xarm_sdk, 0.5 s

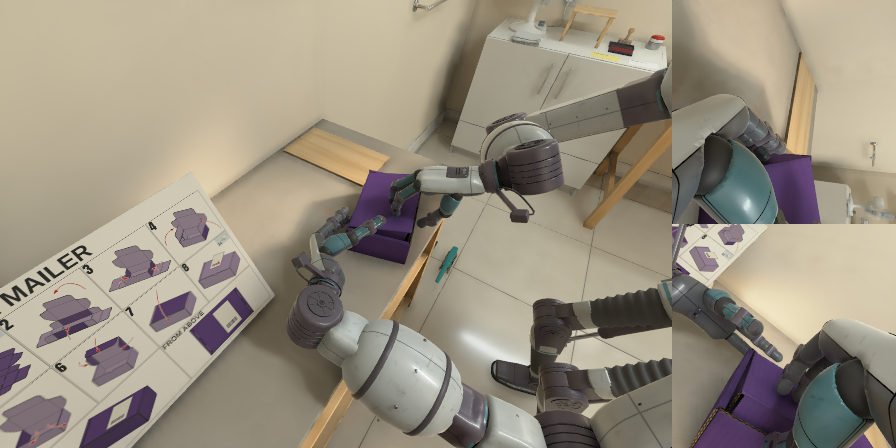R 613 10 900, 35 -2 -94, 94 -3 35, 45, tips 21 26 153, 30 90 154, 6 93 154. L 724 60 901, -48 -86 18, -68 49 54, 108, tips 21 8 153, 30 -119 157, 5 -122 154. Base. Camera 640 544 1416, 18 -65 -74, -96 -29 2
right.set_servo_cartesian([613.1, 10.4, 900.4, 159.5, 0.3, 88.2])
right.set_gripper_position(320)
right.move_thumb(21.3, 26.3, 153.1)
right.move_index(30.2, 90.4, 154.4)
right.move_middle(5.7, 92.6, 154.5)
left.set_servo_cartesian([723.8, 60.2, 901.3, 72.0, -55.3, -14.0])
left.set_gripper_position(770)
left.move_thumb(21.0, 7.8, 153.2)
left.move_index(29.5, -118.8, 156.7)
left.move_middle(5.0, -121.8, 154.5)
base.move(0.0, 0.0, 0.0)

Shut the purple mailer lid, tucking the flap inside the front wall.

right.set_servo_cartesian([602.4, 9.3, 879.5, 166.5, 0.4, 88.3])
right.set_gripper_position(435)
right.move_thumb(21.2, 18.3, 153.1)
right.move_index(30.2, 99.8, 154.4)
right.move_middle(5.7, 100.5, 154.5)
left.set_servo_cartesian([723.5, 60.0, 901.7, 72.0, -55.3, -14.0])
left.set_gripper_position(778)
left.move_thumb(21.2, 8.0, 153.2)
left.move_index(29.7, -124.2, 154.3)
left.move_middle(6.0, -123.8, 154.5)
base.move(0.0, 0.1, 0.0)
